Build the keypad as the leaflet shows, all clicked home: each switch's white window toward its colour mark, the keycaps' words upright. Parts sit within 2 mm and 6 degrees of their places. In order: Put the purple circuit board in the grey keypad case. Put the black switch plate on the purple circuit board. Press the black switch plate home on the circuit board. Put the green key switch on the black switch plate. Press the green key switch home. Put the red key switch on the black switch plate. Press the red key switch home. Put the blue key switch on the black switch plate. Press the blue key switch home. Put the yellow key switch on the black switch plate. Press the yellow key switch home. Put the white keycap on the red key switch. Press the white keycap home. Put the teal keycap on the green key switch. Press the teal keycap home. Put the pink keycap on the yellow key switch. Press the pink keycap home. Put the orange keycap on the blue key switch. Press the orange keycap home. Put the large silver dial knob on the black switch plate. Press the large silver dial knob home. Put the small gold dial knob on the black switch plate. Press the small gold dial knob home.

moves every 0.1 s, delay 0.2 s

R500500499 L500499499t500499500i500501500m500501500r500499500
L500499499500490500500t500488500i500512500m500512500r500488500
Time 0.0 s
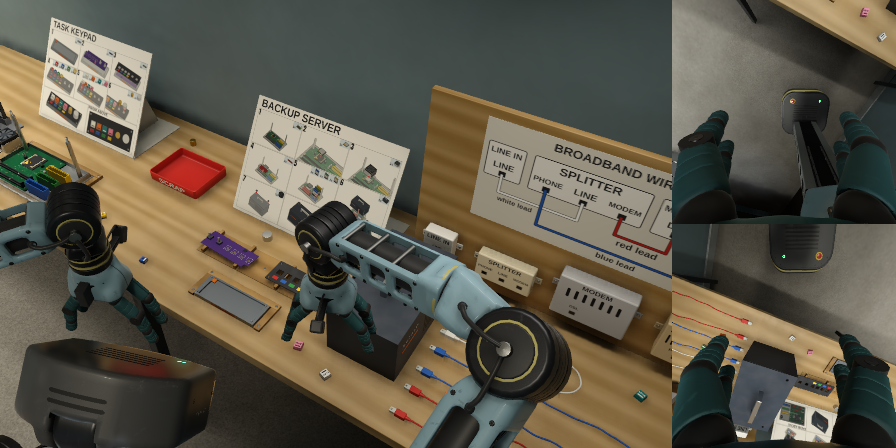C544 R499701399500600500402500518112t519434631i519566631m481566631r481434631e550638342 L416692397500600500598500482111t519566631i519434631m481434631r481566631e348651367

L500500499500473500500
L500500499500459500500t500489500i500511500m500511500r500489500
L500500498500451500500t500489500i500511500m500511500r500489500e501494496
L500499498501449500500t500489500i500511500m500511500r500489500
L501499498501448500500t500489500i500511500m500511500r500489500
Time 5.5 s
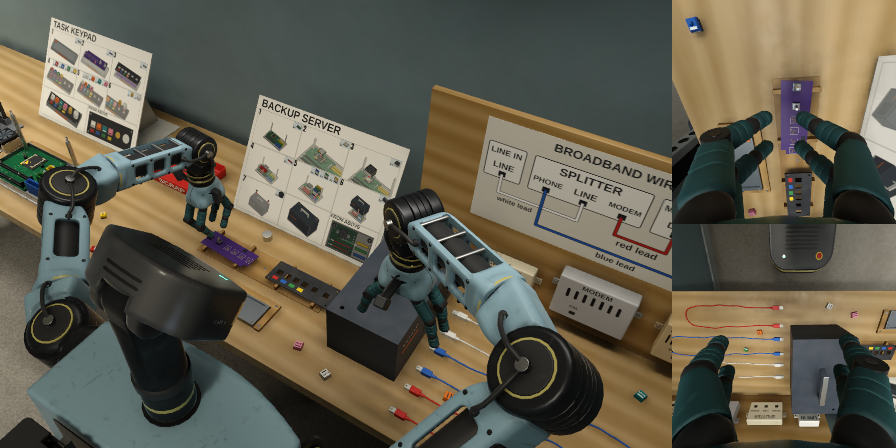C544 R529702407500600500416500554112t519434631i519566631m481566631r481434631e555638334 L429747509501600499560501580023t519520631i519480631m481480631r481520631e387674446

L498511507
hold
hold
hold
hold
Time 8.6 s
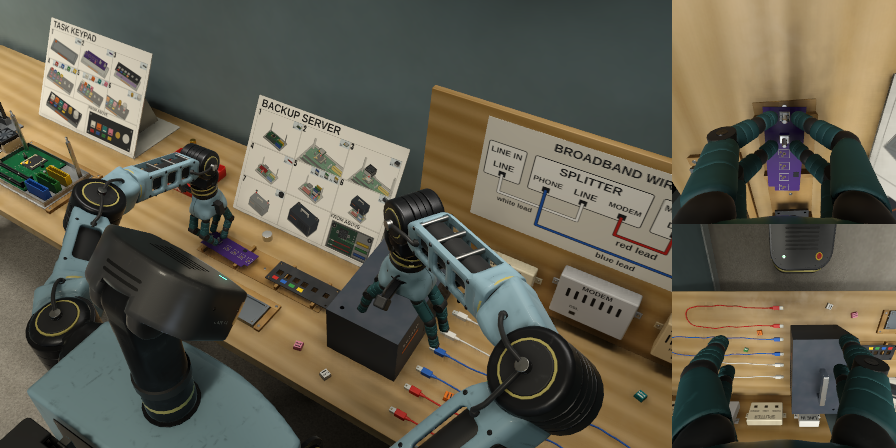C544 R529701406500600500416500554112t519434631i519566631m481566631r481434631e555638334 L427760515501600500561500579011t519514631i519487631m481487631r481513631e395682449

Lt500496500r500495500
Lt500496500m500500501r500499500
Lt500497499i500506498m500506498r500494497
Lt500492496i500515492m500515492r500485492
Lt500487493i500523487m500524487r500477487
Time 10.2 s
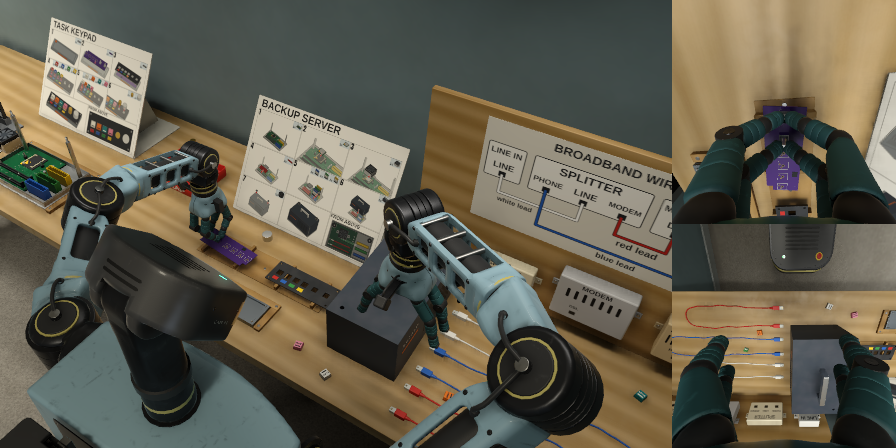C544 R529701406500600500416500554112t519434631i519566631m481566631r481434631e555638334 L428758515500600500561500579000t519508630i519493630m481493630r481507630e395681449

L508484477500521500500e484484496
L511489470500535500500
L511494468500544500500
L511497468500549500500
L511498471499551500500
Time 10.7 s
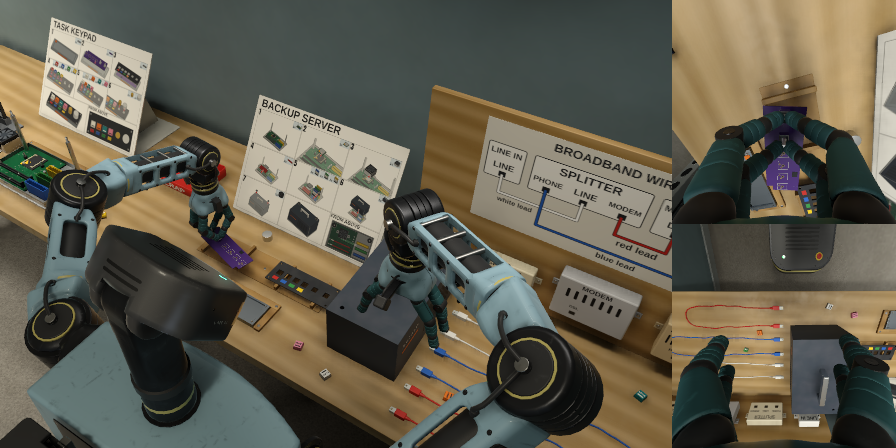C544 R529701406500600500416500554112t519434631i519566631m481566631r481434631e555638334 L430752508500600500579500562000t519508630i519493630m481493630r481507630e389676447

L510498473499552500500
L510499474499552500500
L509499475500552500500
L509499476500552500500e493498497
L508499477500552500500e495498498
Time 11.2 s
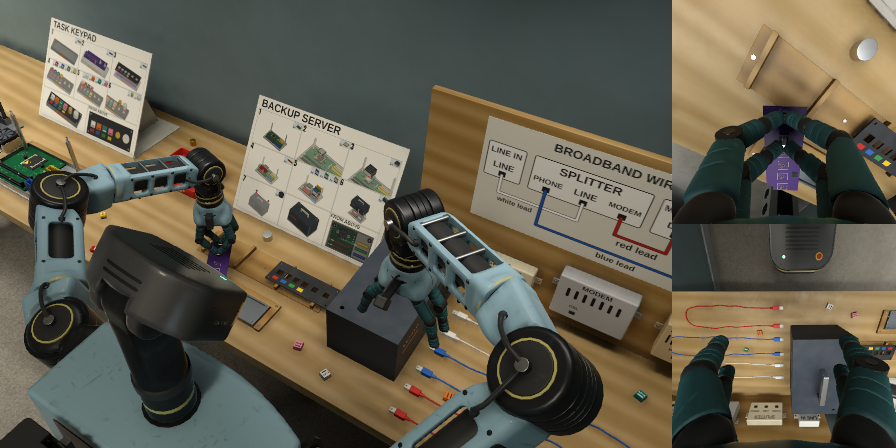C544 R529702407500600500416500554112t519434631i519566631m481566631r481434631e555638335 L434752497500600500600500493000t519508630i519493630m481493630r481507630e383675445

L508499477500552500500e495499498
L509499477499551500500e496499498
L509499477499551500500e497501499
L508499477500551500500e497500499
L508500476500552500500e497501499
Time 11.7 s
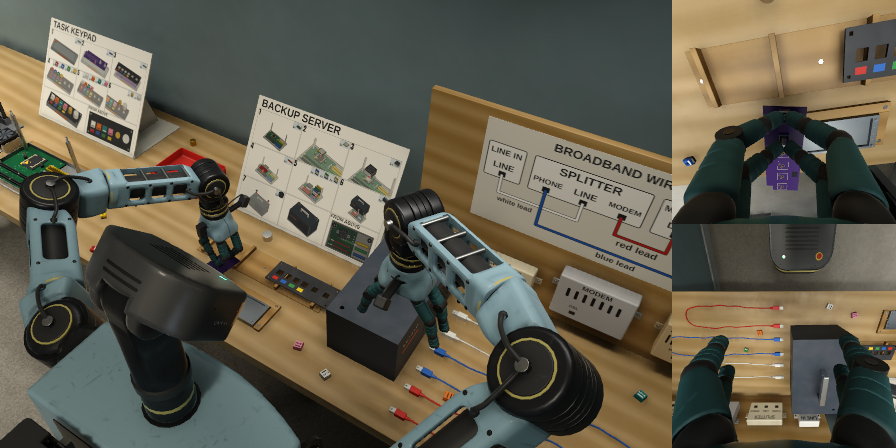C544 R529702406500600500416500554112t519434631i519566631m481566631r481434631e555638335 L438752488500600500569500427000t519508630i519493630m481493630r481507630e380675444

L509499475500552500500e498499499
L510499474499552500500
L511499472499552500500
L511500470500551500500
L511503469500546500500
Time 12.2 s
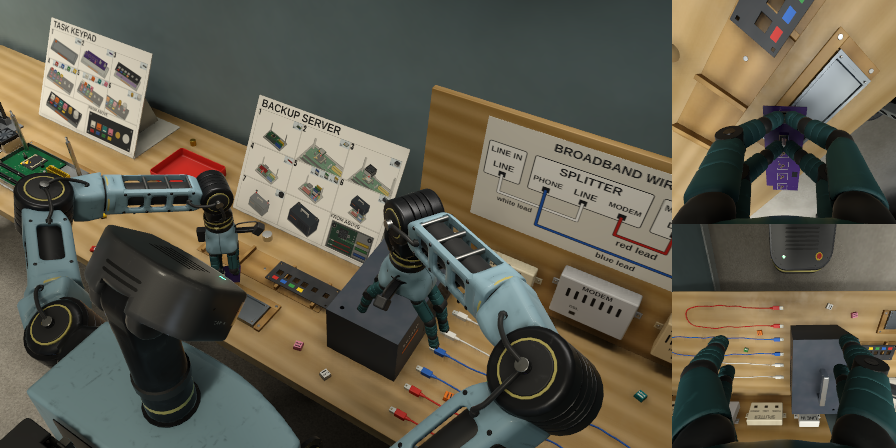C544 R529702406500600500416500554112t519434631i519566631m481566631r481434631e555638335 L442752479500600500502500400000t519508630i519493630m481493630r481507630e378674443

L511505469500540500500
L509509475499526500500
L506511483499514500500
L503509491
R500500499
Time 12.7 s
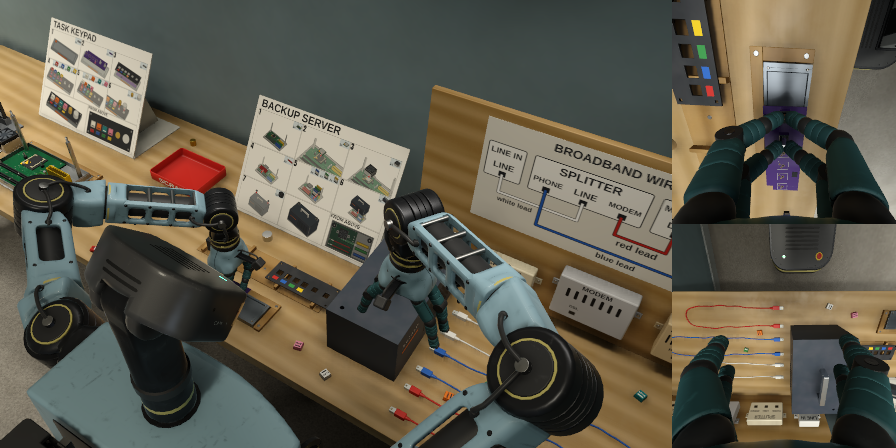C544 R529701406500600500416500554112t519434631i519566631m481566631r481434631e555638335 L446753468500600501449501414000t519508630i519493630m481493630r481507630e377675443

Lt499488494i501522487m501521487r501479488
hold
hold
L503500497
L507501495501499500500e508496503
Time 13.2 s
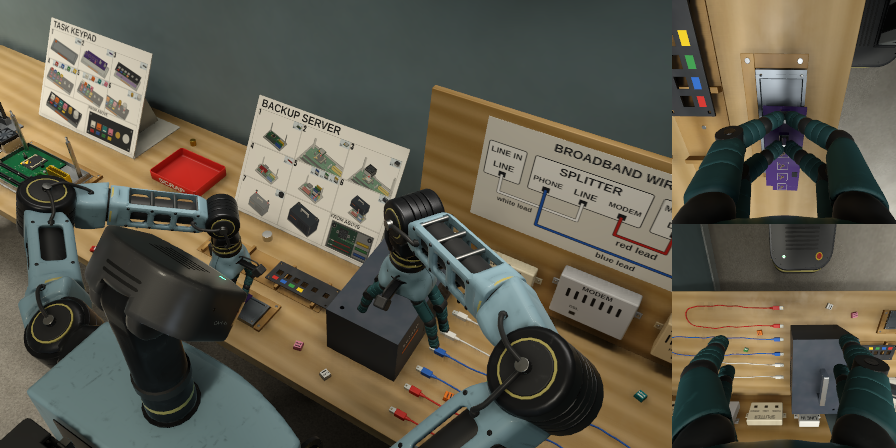C544 R529702406500600500416500554112t519434631i519566631m481566631r481434631e555638335 L447756466500600500445500416000t519509630i519493630m481493630r481507630e378676443

L512503493
L515504492502499500500
L514506492
L511507493501499500500
L507508495501499499500
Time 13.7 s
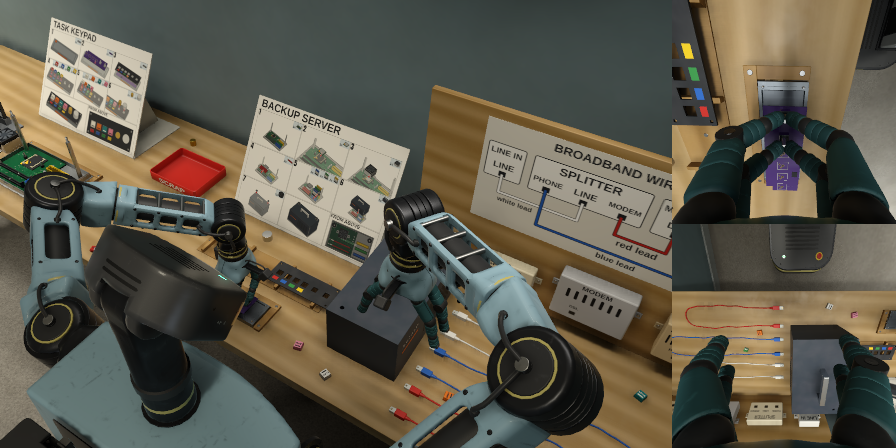C544 R529702406500600500416500554112t519434631i519566631m481566631r481434631e555638335 L451757464500600501446501416000t519509630i519493630m481493630r481507630e381675444

L503507497
L501506498
L500506499
L500505499
L500504499
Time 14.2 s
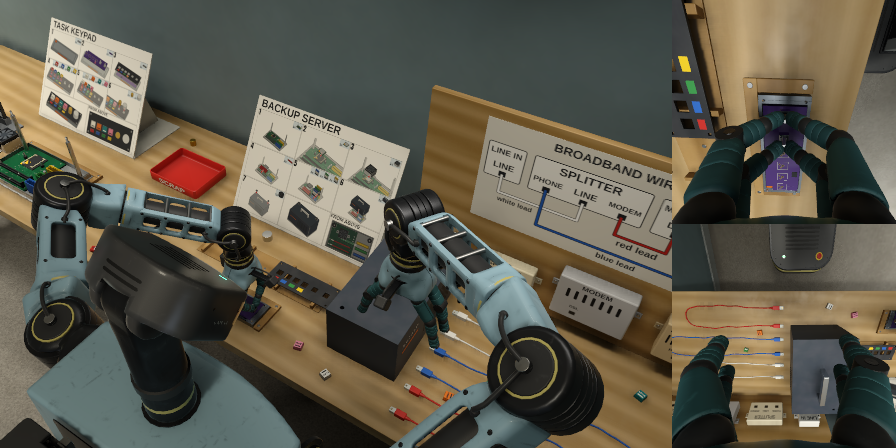C544 R529702406500600500416500554112t519434631i519566631m481566631r481434631e555638335 L453760463500600502447502415000t519509630i519493630m481493630r481507630e384676446

L500502499
L500502499
hold
hold
hold
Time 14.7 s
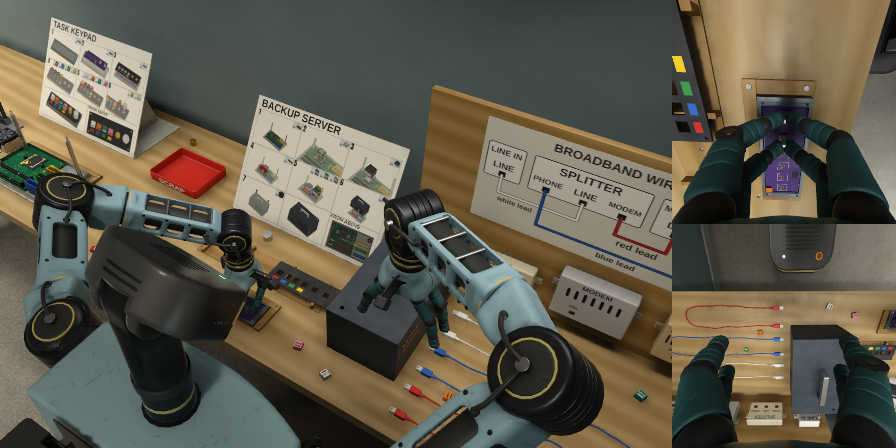C544 R529702406500600500416500554112t519434631i519566631m481566631r481434631e555638335 L453762463501600502447502415000t519509630i519493630m481493630r481507630e384677446

Lt500493497i500511495m500511495r500489495
Lt500500501i500499500m500500501r500500501
Lt500502500i500498500m500498500r500502500
Lt500504500i500496500m500496500r500504500
Lt500504499m500497499
hold
Lt500501500i500497500m500497500r500504500
Lt500501501i500497500m500497500
Lt500501501r500503500
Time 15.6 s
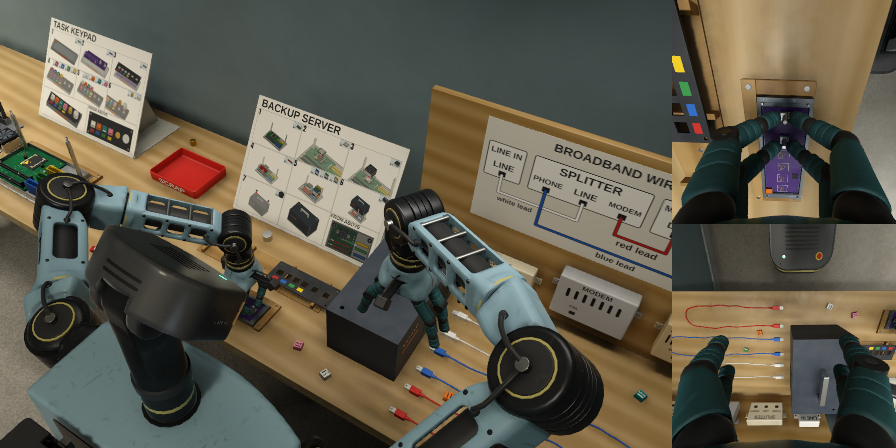C544 R529702407500600500416500554112t519434631i519566631m481566631r481434631e555638335 L453762463501600502447502415008t519513630i519489630m481489630r481511631e384677446

Li500498501m500498501r500502500
L499497499
L499493499t500501500
L500488499m500499500
L500482499
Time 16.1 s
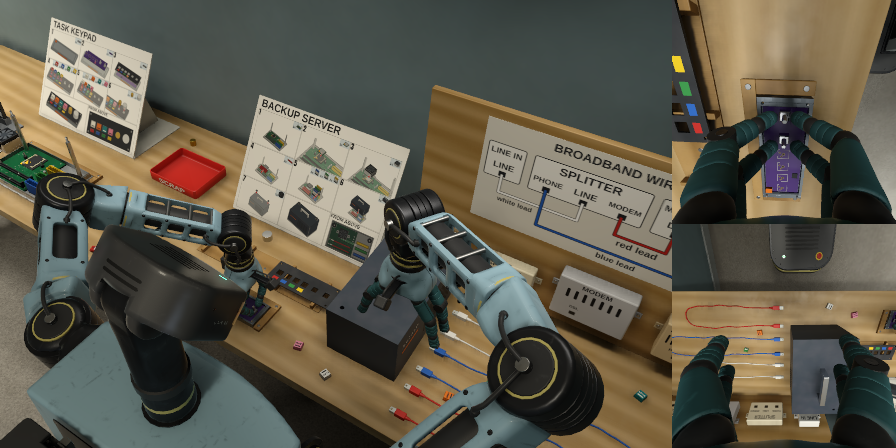C544 R529702406500600500416500554112t519434631i519566631m481566631r481434631e555638335 L453762463501600502447502415013t519515631i519485631m481485631r481515631e384677446

L503477500t500512500i500488500m500488500r500512500
L507473503t500524500i500476499m500476500r500524500
L517476509t500529500i500470499m500470500r500530500
L531483516499501501500
L543491523t500511500e549496511
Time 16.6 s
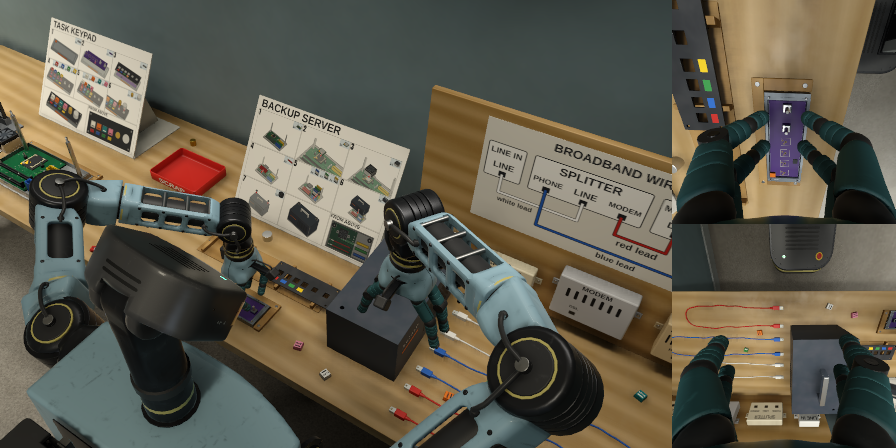C544 R529702406500600500416500554112t519434631i519566631m481566631r481434631e555638335 L454754464501600502447502415042t519530631i519472632m481472632r481528632e383675445

L550497526499502500500i500494500e556500510
L549501525e556503507
L545503522500501499500
L538505519500501499500
L532507516
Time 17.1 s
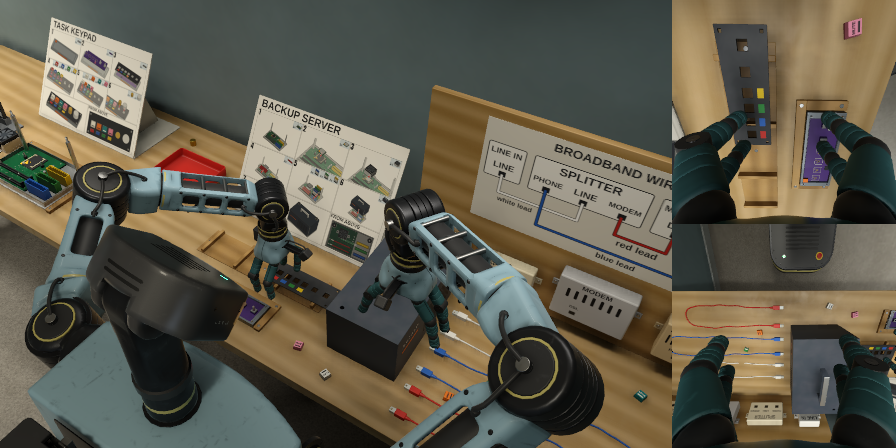C544 R530702407500600500416500554112t519434631i519566631m481566631r481434631e555638335 L472751473500600500446500416076t519546631i519454631m481454631r481546631e400673449

L523510512
L514513507
L506511503
hold
hold
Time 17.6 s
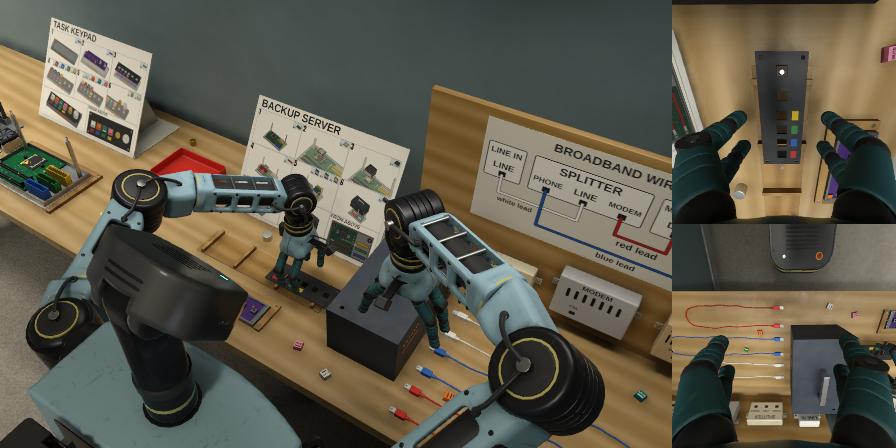C544 R530702406500600500416500554112t519434631i519566631m481566631r481434631e555638335 L483755479500600499445499416077t519546631i519453631m481454631r481546631e415677449

L499501499
hold
hold
hold
hold
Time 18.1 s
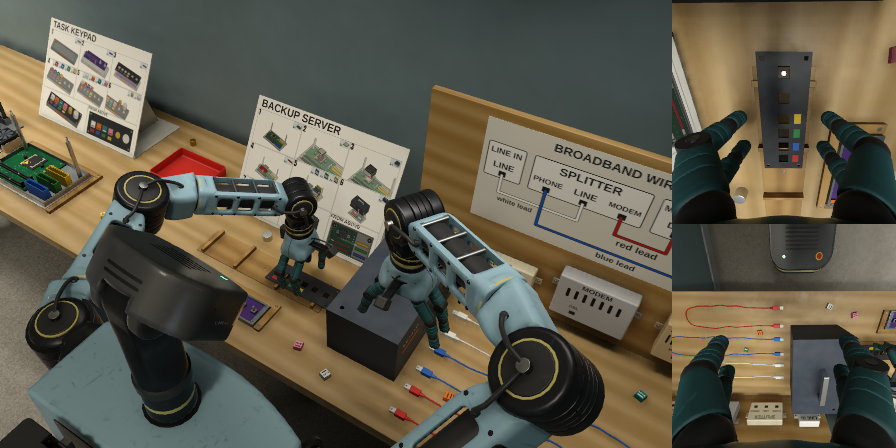C544 R529702406500600500416500554112t519434631i519566631m481566631r481434631e555638334 L483756479500600500445500416077t519546631i519453631m481454631r481546631e416678449

hold
hold
L499499500
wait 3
L499504500500500501500
L499509500
L499514500
L499516499500500501500
L499515499
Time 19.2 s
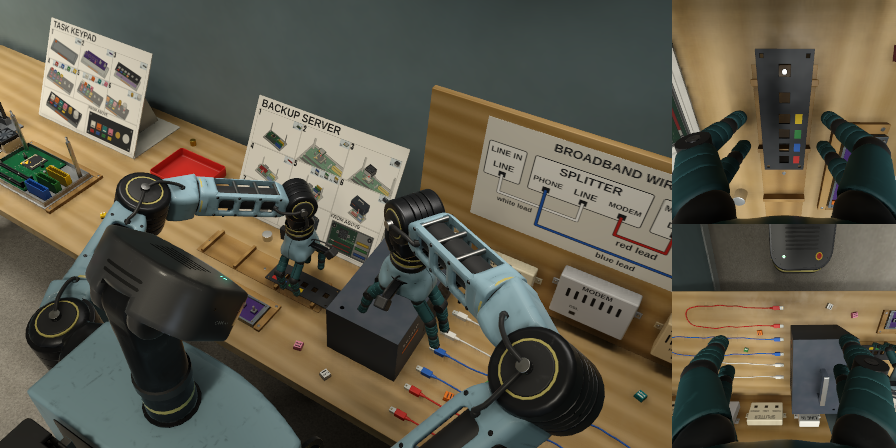C544 R529702406500600500416500554112t519434631i519566631m481566631r481434631e555638335 L483758480500600500445500416077t519546631i519453631m481454631r481546631e416679449

L499513499
L500509499
L500506499
hold
L499501499
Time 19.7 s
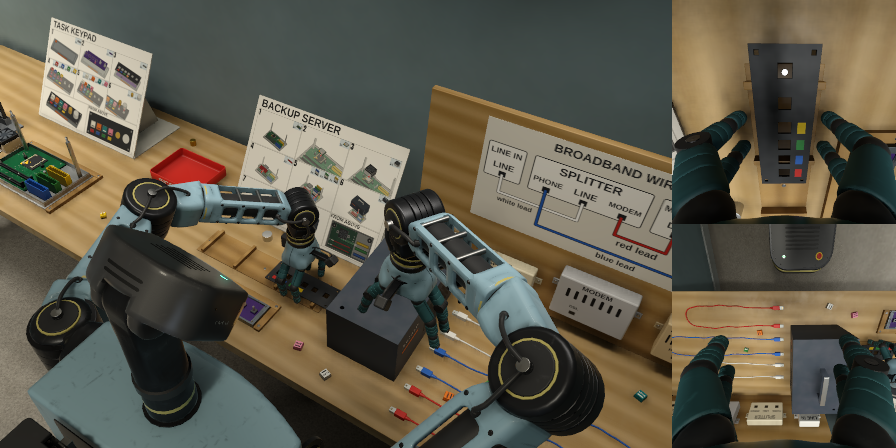C544 R529702406500600500416500554112t519434631i519566631m481566631r481434631e555638335 L483764480499600500445499416077t519546631i519453631m481454631r481546631e418682448

hold
Lt500495500i500505500m500505500r500495500
hold
Li500505500r500495500
Lt500495500i500505500m500505500r500495500
Lt500495500i500505500m500505500r500495500
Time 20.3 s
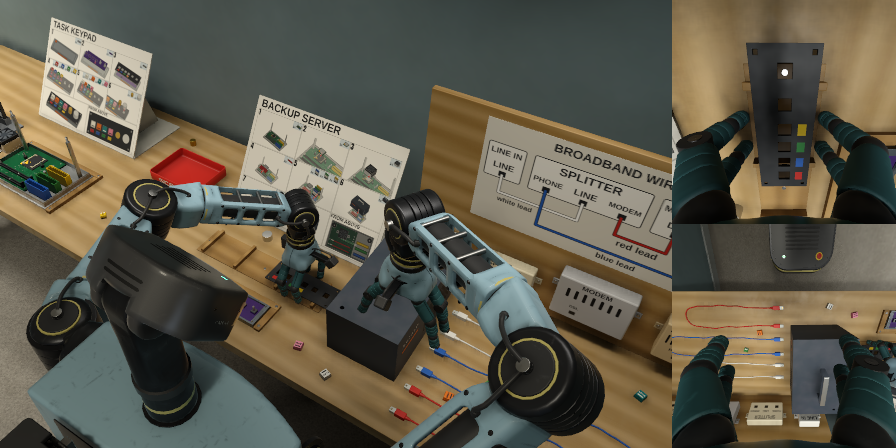C544 R529702406500600500416500554112t519434631i519566631m481566631r481434631e555638335 L482764480499600500445499416069t519542631i519457631m481457631r481543631e418683448

Lt500495500i500505500m500505500r500495500
Lt500495500i500505500m500505500r500495500
Lt500500499i500505500m500505500r500495500
Lt500497500i500505500m500505500r500495500
Lt500491499i500515498m500514498r500486498
Lt500484498i500523496m500523496r500477496
Lt500483497i500524495m500525495r500475495
Lt500484497i500524495m500524495
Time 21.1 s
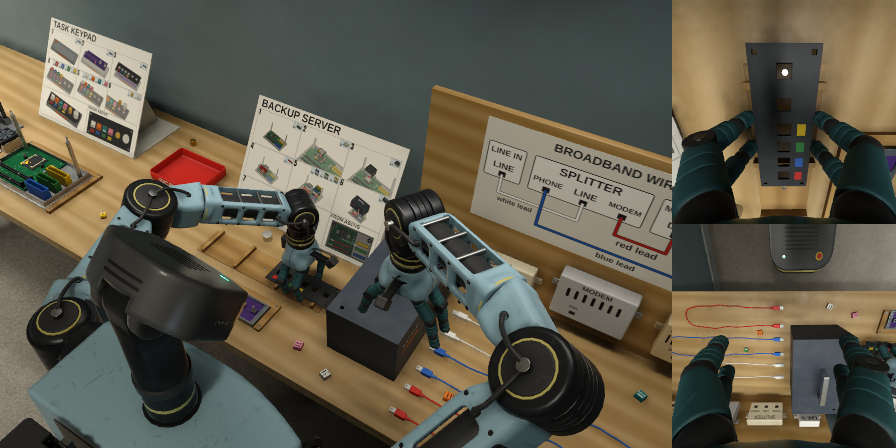C544 R529702406500600500416500554112t519434631i519566631m481566631r481434631e555638335 L482764480499600500445499416056t519536631i519463631m481463631r481536631e418683448

hold
L499498499
L499497499
L499494499
L500491499
L500487499
L500483499
L496478498
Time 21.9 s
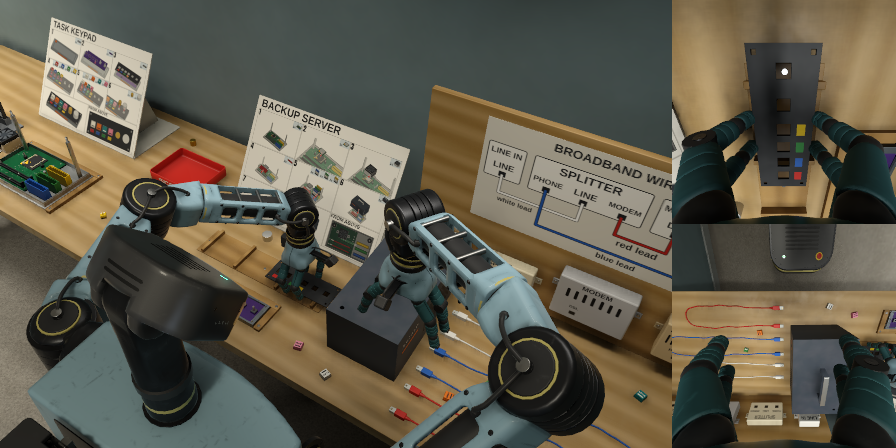C544 R529702406500600500416500554112t519434631i519566631m481566631r481434631e555638335 L482763480499600500445499416056t519535631i519463631m481463631r481536631e418682449

L489473498
L474473497
L455479496
L440488495e443488499
L433495494e438493495
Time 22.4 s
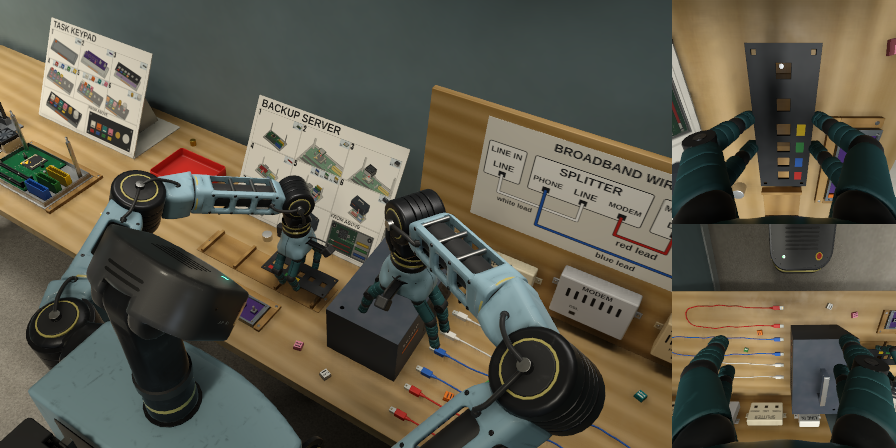C544 R530702406500600500416500554112t519434631i519566631m481566631r481434631e555638334 L480754480499600500445500416056t519535631i519463631m481463631r481536631e413677449

L434499494499500500500e440497491
L440501494e445501488
L449505495499500500500e456502488
L459509495
L471513496
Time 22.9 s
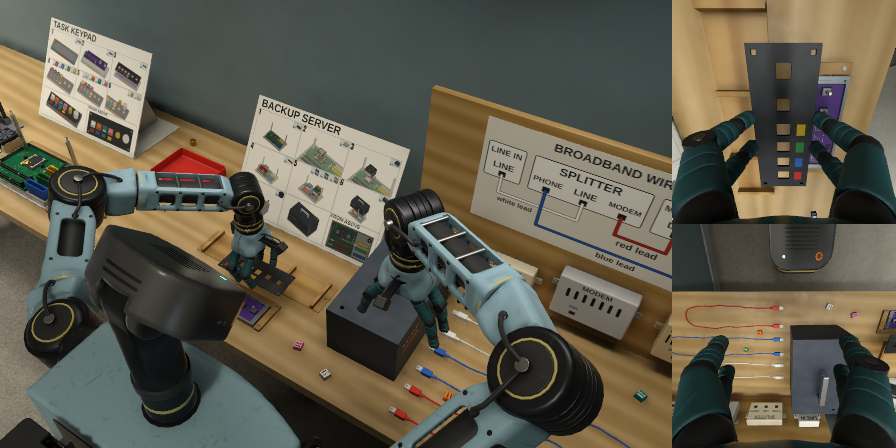C544 R529702406500600500416500554112t519434631i519566631m481566631r481434631e555638335 L455752478500600500445500416056t519535631i519463631m481463631r481536631e388674447

L483515497
L493513498
hold
hold
hold
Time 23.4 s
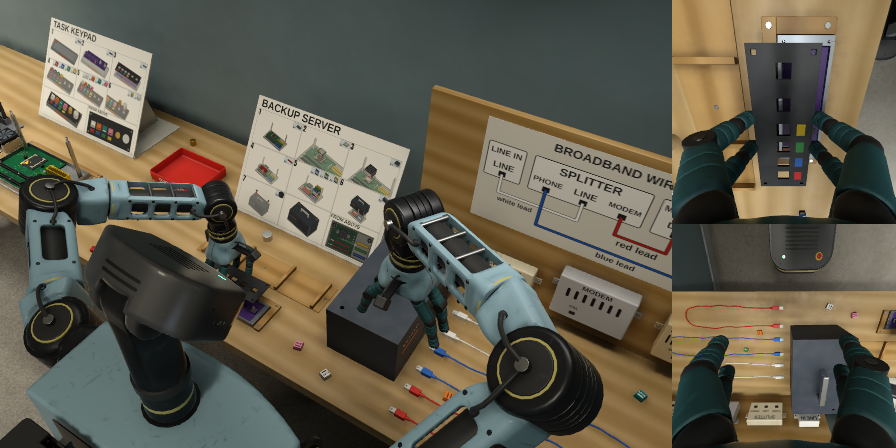C544 R529702406500600500416500554112t519434631i519566631m481566631r481434631e555638335 L443757476500600500445500416056t519535631i519463631m481463631r481536631e379676444

L499499499
hold
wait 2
L500500494501500500500
L500501490
L499503485
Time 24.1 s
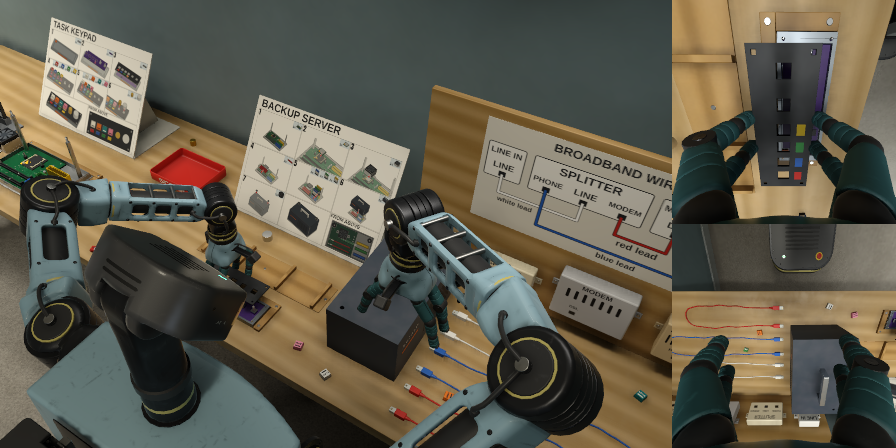C544 R529702407500600500416500554112t519434631i519566631m481566631r481434631e555638335 L443758477500600500445500416056t519535631i519463631m481463631r481536631e379677444

L499504483501500500500
L499504484
L500504486
L500505490
L500507494
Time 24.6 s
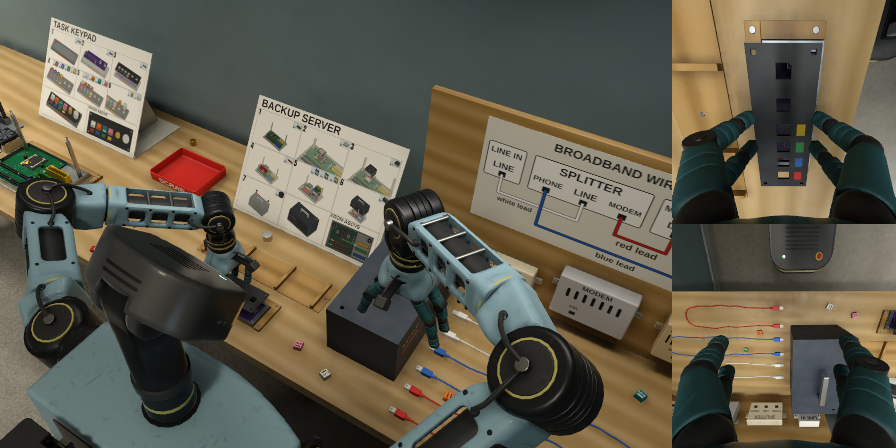C544 R529702406500600500416500554112t519434631i519566631m481566631r481434631e555638335 L443759472500600501445501416056t519535631i519463631m481463631r481536631e377677443

L500508497
L500508499
L500508499
L500507499
hold
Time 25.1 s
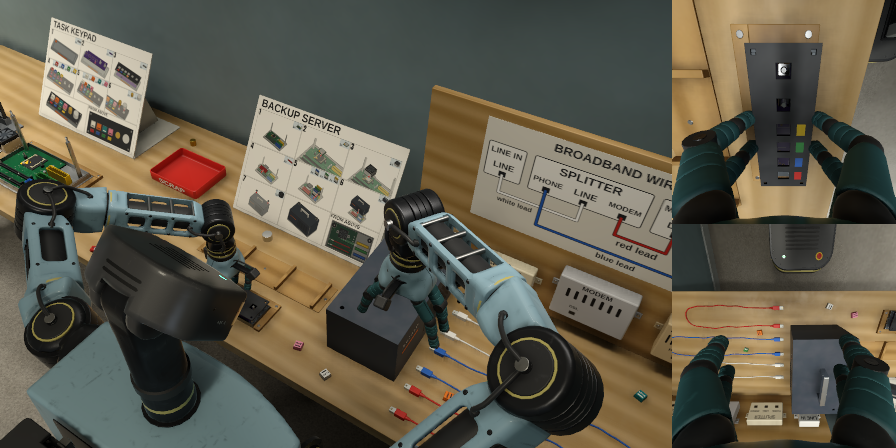C544 R529702406500600500416500554112t519434631i519566631m481566631r481434631e555638335 L443762469500600501445501416056t519535631i519463631m481463631r481536631e377678443

L500502499
L499501499
hold
hold
Lt500493499i500512498m500512498r500488498
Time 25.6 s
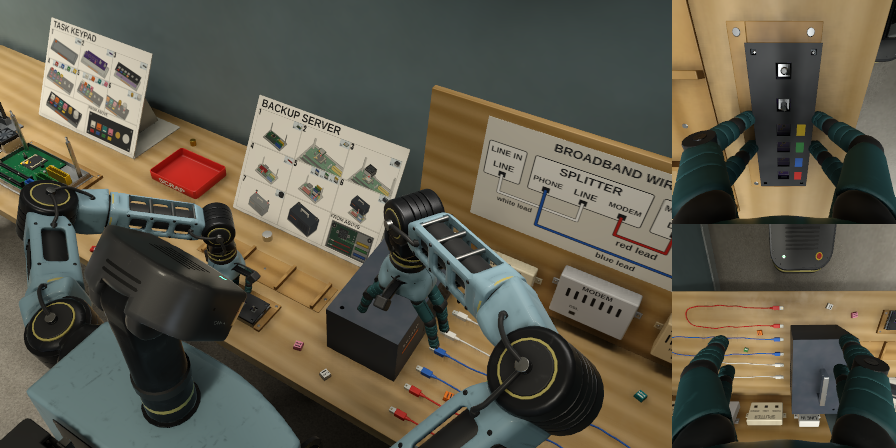C544 R529702406500600500416500554112t519434631i519566631m481566631r481434631e555638335 L443764469500600501445501416056t519535631i519463631m481463631r481536631e378679443

Lt500501500i500501500m500501500r500501500
Lt500502500i500498500m500498500r500502500
Lt500504500i500496500m500496500r500504500
L500501499t500505500i500494500m500494500r500505500
Lt500505500i500494500m500494500r500505500
Li500494500m500494500r500503500
Lt500501500i500494500m500495500
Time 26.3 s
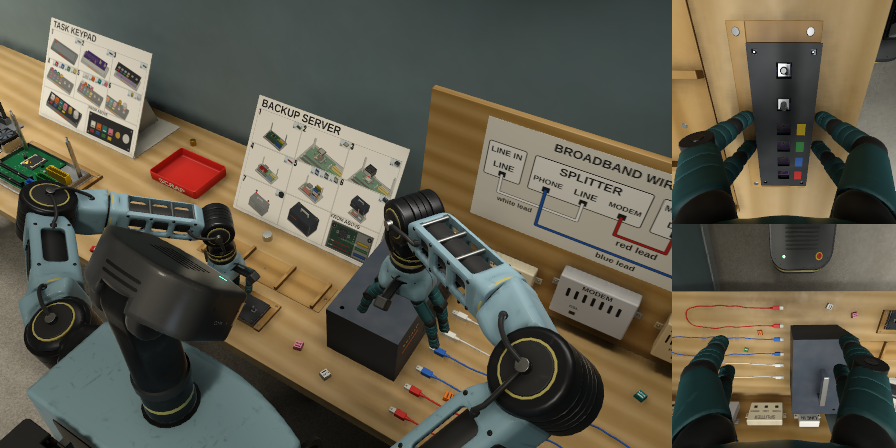C544 R529702406500600500416500554112t519434631i519566631m481566631r481434631e555638335 L443764469500600501445501416064t519541631i519460631m481460631r481541631e377679443

hold
hold
L500499499m500499500
L499496499m500502500
L500493499m500503500
L500490499i500502500
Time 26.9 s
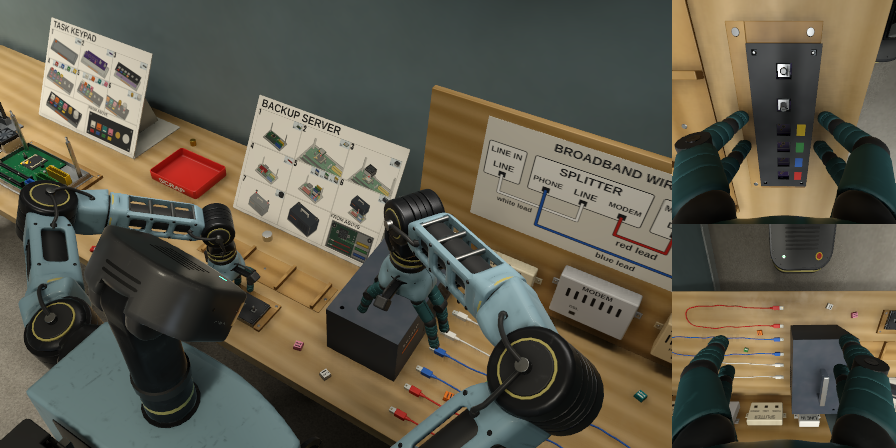C544 R529702406500600500416500554112t519434631i519566631m481566631r481434631e555638335 L443764469500600501445501416071t519543631i519455631m481454631r481542631e377679443

L500490499t500487500i500512500m500511500r500488500
L501493499m500512500
L501496499499499500500t500488500i500512500m500512500r500488500
Lt500488500i500512500m500512500r500488500
Lt500495500i500512500m500512500r500490500
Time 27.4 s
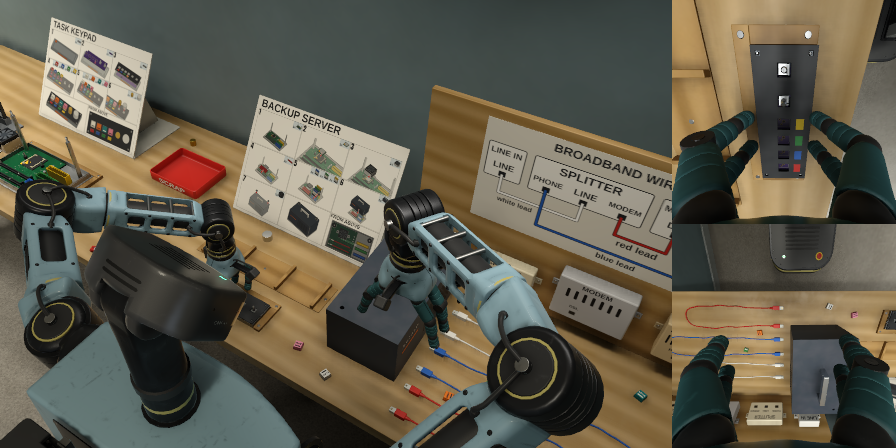C544 R529702406500600500416500554112t519434631i519566631m481566631r481434631e555638335 L443761469500600501445501416056t519534631i519461631m481463631r481536631e377678443

L500501500t500495500i500511500m500505500r500495500
L500503499t500497500i500505500m500506500r500496500
L500505499t500499500i500501500m500502500
L500505499t500494499i500508498m500511497r500489497
L500507499t500488496i500518494m500520493r500479493
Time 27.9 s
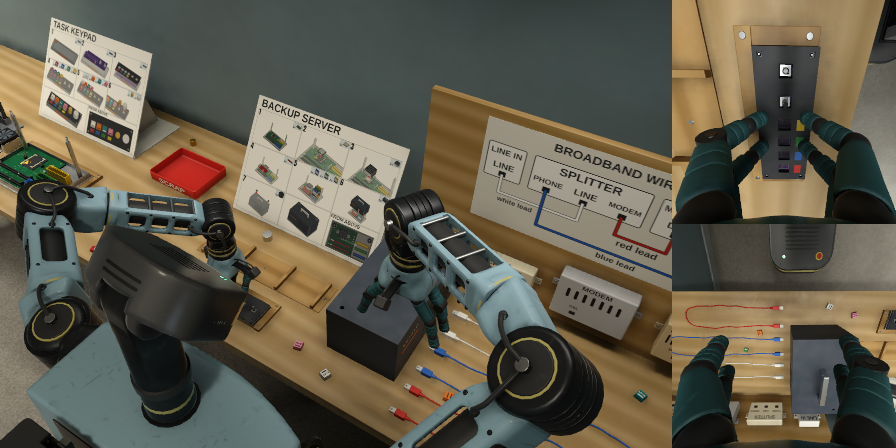C544 R529702406500600500416500554112t519434631i519566631m481566631r481434631e555638335 L443761470500600500446500416031t519524631i519476631m481475631r481524631e377678443

L500509499t500485495i500523492m500525491r500474491
L500509500t500493498i500512497m500511497r500487496
L500508501t500507503i500489504m500488504r500513504
Lt500511505r500516505
L500507501501500500500t500513505
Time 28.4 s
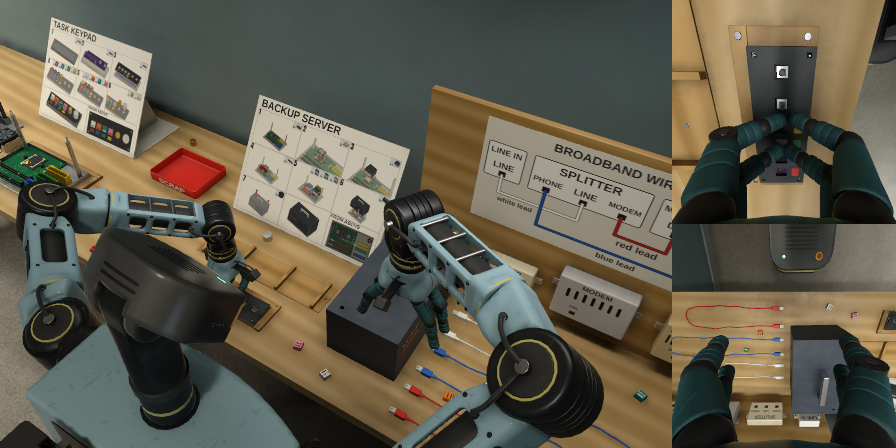C544 R529701406500600500416500554112t519434631i519566631m481566631r481434631e555638335 L443763469500600500446499416002t519513627i519494626m481493626r481507626e378678443

Lt500513505i500487504m500487504r500513504
Lt500513504i500488503m500489503r500511503
Lt500513504i500488503m500489503r500511503
Lt500514504r500511503
Li500490502m500491502
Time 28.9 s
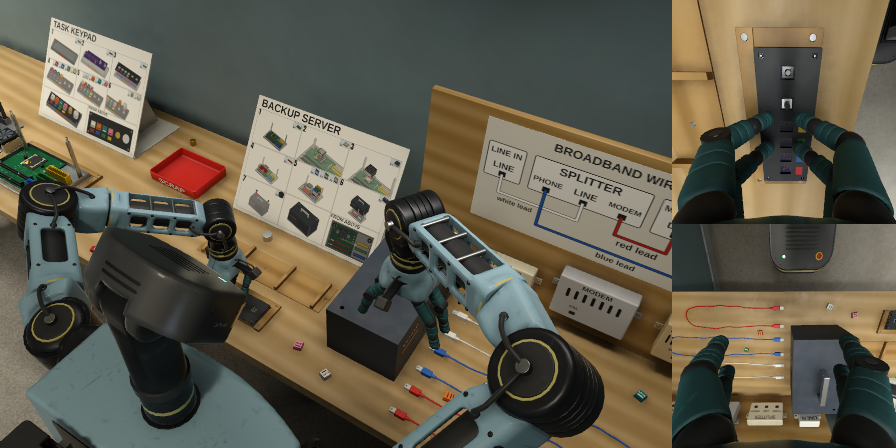C544 R529702406500600500416500554112t519434631i519566631m481566631r481434631e555638335 L444762470501600500446501416020t518518630i519481630m481481630r481518630e378678443

R501501500t500506500i500494500m500494500r500506500 L497509497t501515503i500491502m500491502r500511503
R509510501499502501500t500512500i500488500m500488500r500512500 L497505497t501515503
R519521503497504502500t500512500 L497499497t501516503
R531535505495507503500t500511500i500489500m500489500r500511500 L497492497m500495501r500510502
R539544506493509505500t500511500i500489500m500489500r500511500 L498487498i500501500m500502500
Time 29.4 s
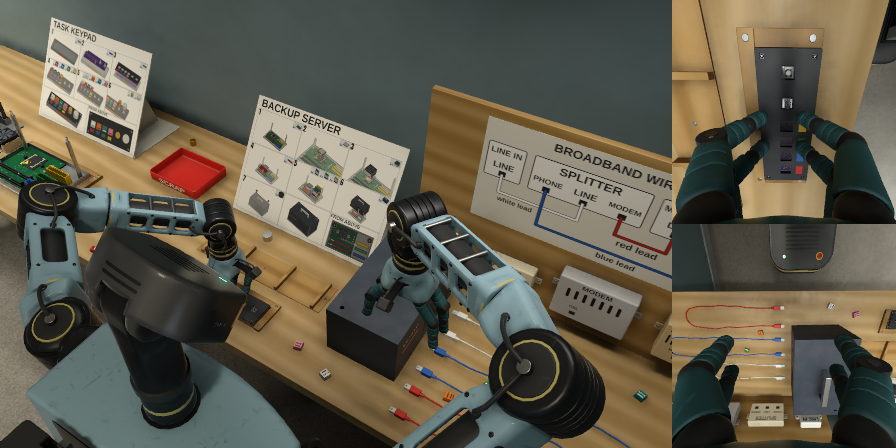C544 R531703406499600499417500555100t519442632i519558632m481558632r481442632e555638335 L444762470500600500446501416032t519523632i519474632m481474632r481522631e378678443

R545551506492512507500t500511500i500489500m500489500r500511500 L499486498t500501500i500505499m500506499r500498499
R548554505491514508500t500511500i500489500m500489500r500511500e517540520 Lt499491498i500506499r500493499
R550556506490515509500t500511500i500489500m500489500r500510500e516547522 Lt499489498i500505499r500492498
R551557506490516509500t500511500i500489500m500489500r500511500e514553523 Lt500491498e502496501
R550557506491516509500t500511500i500489500m500489500r500511500e509552524
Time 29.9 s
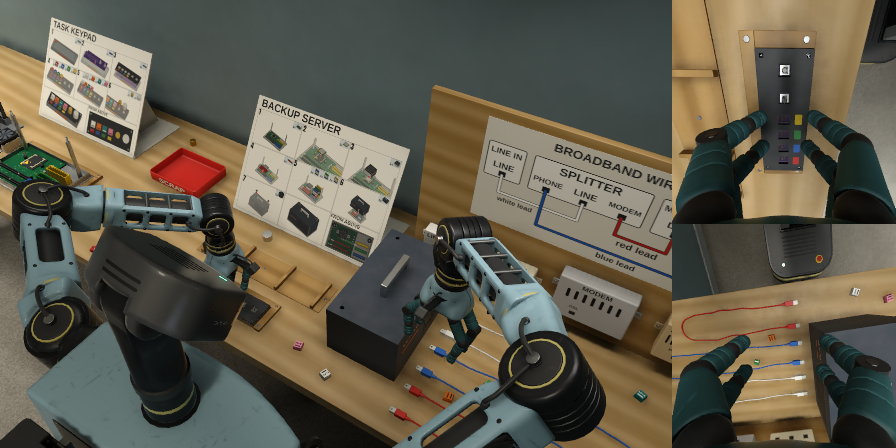C544 R547722409489599489426500567068t519459631i519543632m481543632r481457632e561649340 L443758469500600500446500416037t519529633i519476632m481476632r481526632e376677442

R548555505492515509500t500512500i500489500m500489500r500511500
R543551504494512508500t500512499i500488499m500488499r500512499
R537546503496510506500t500506499i500488499m500488499r500512499 L499500499m500501500
R528541503497507504500t500506500i500494500m500494500r500506500
R520535502498505502500i500495500m500495500r500505500
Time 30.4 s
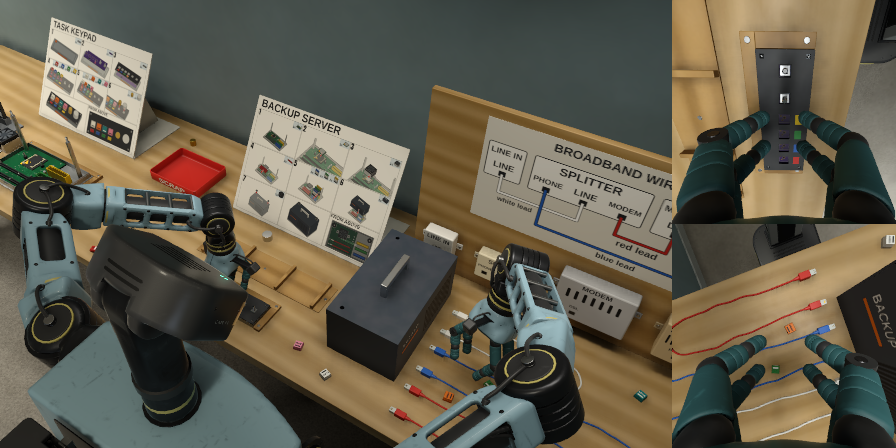C544 R567744412472594480441500581035t519476631i519528631m481528631r481472631e564669350 L443758469500600500446500416029t519523631i519477631m481477631r481522631e376676442

R511528501t500501500i500499500m500499500r500501500
R505521500t500507498i500488497m500488497r500512497
R501513499t500501500i500497500m500497500r500503500
R500507499t500506499i500492498m500492498r500508498
R500502499t500498501i500503501m500503501r500498501
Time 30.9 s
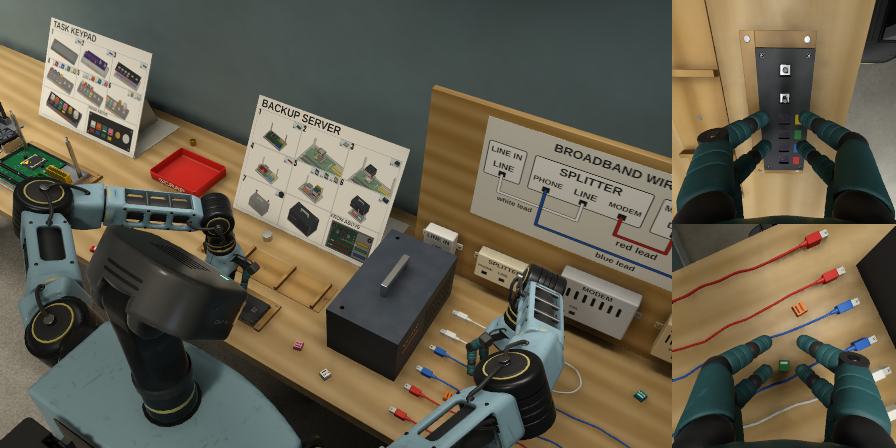C544 R574757413468592479446500584020t519482630i519518630m481518630r481481630e561682358 L443758470500600500446500416029t519523631i519477631m481478631r481522631e376676442

hold
hold
hold
Rt500499500
Rr500499500
hold
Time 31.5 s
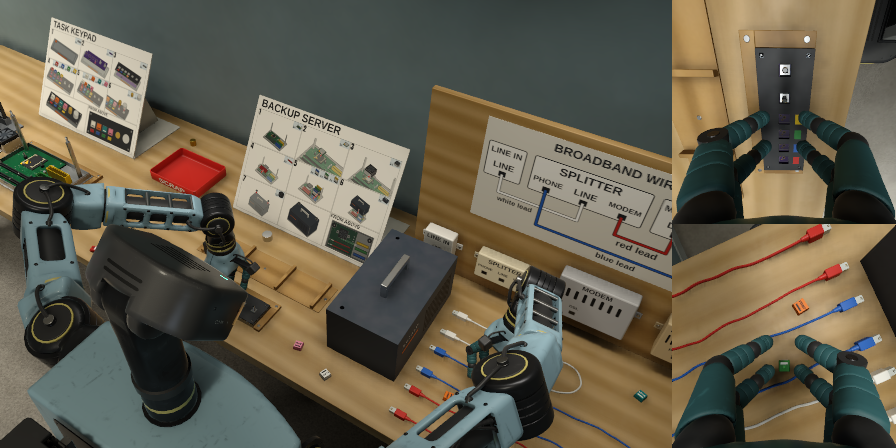C544 R574758413469593479446500584023t519481631i519519631m481519631r481481631e560683358 L443758470500600500446500416029t519523631i519477631m481478631r481522631e376676443

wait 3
R499499497
hold
hold
R499499498
hold
hold
R500503499501501500500 L500490499
R500507500 L500480499
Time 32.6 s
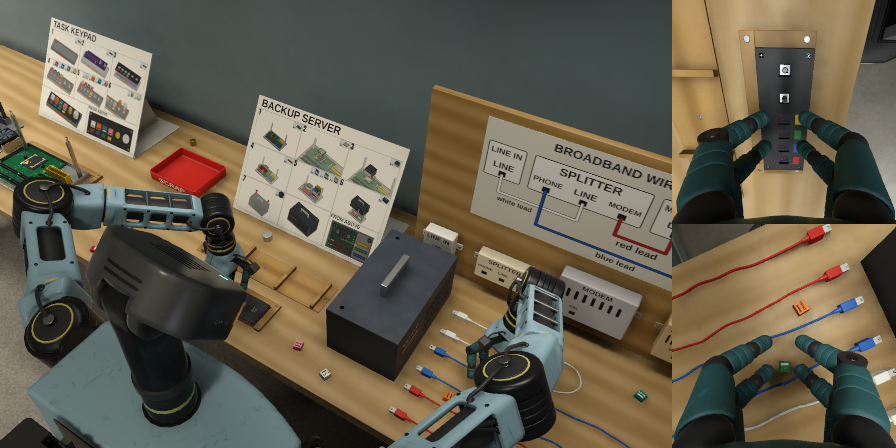C544 R574758413469593479446500584023t519480631i519519631m481519631r481481631e561682358 L443758470500600500446500416029t519523631i519477631m481478631r481522631e376676443

R500511500 L500472499
R500512499500501500500 L500471499
R500511499 L499479499
R499508499
R499505499
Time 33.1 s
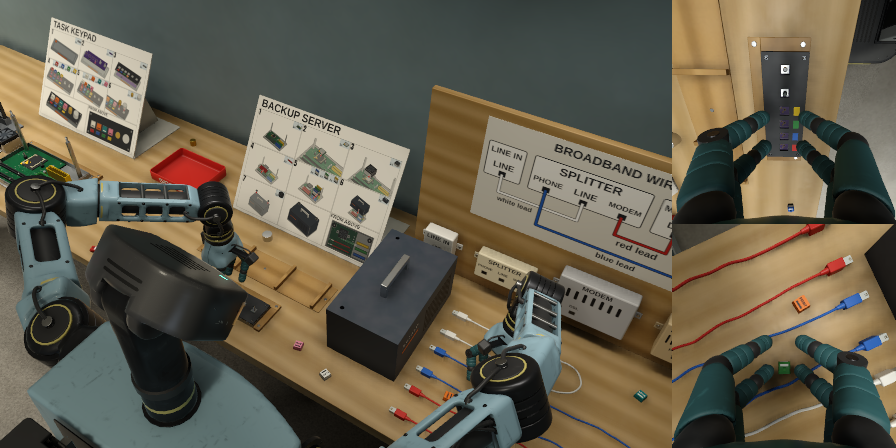C544 R574761413468593480446500584023t519480631i519519631m481520631r481481631e560684358 L443751470500600501446501416029t519522631i519477631m481478631r481522631e375675442

L500498499
hold
Rt500505500i500495500m500495500r500505500
hold
Rt500505500
